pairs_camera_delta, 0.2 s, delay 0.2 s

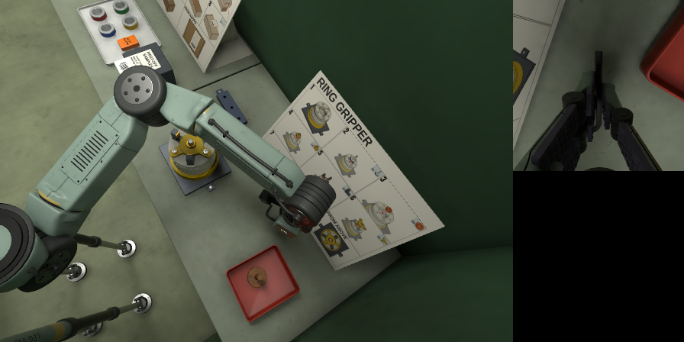R 69 138 710, -11 35 93, -53 77 -35, 6. Base. Camera 760, 11 -35 -93

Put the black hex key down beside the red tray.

position x=-46 y=-81 z=-51 rotation rx=+2.4 ry=-9.9 rz=-26.6 grip=-6 | base forward=+0 left=+0 turn_left=+0.0
